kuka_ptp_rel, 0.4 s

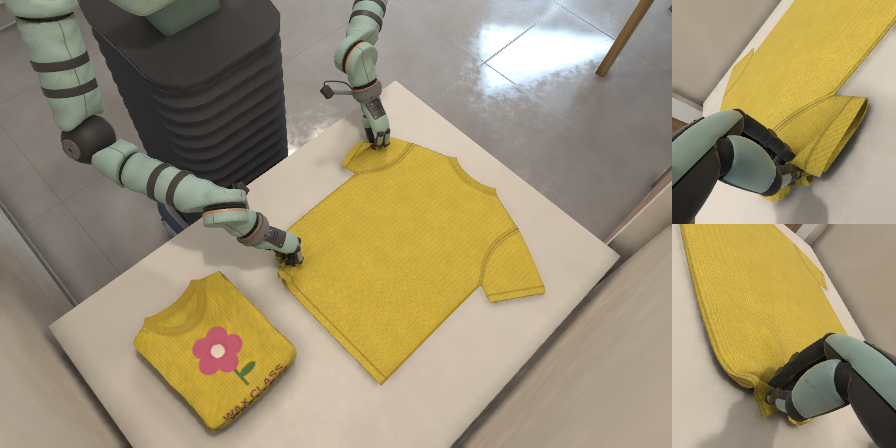R joints 17 18 -19 84 50 -66 1, 474 -153 13, 0 0 -100, 81 58 0, 0, tips 13 34 103, 18 45 105, 3 46 104. L joints 19 44 -55 107 24 -70 83, 390 183 13, 0 0 -100, -100 9 0, 0, tips 13 -36 103, 17 -47 105, 4 -43 103. Torso joints 340. Base. Camera 861 -428 996, -33 36 -87, 69 73 4

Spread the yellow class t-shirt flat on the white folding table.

R: PTP_REL {A1 -2.38, A2 0.61, A3 0.01, A4 4.50, A5 -0.27, A6 -2.03, A7 1.92}
R: SET_thumb({thumb_x 0.3, thumb_y 0.9, thumb_z -0.2})
R: SET_index({index_x -0.4, index_y -1.2, index_z -0.8})
L: PTP_REL {A1 -1.77, A2 0.89, A3 0.48, A4 3.51, A5 -0.07, A6 -2.47, A7 0.94}
L: SET_thumb({thumb_x 0.3, thumb_y -1.1, thumb_z -0.3})
L: SET_middle({middle_x 0.2, middle_y 0.9, middle_z -0.1})
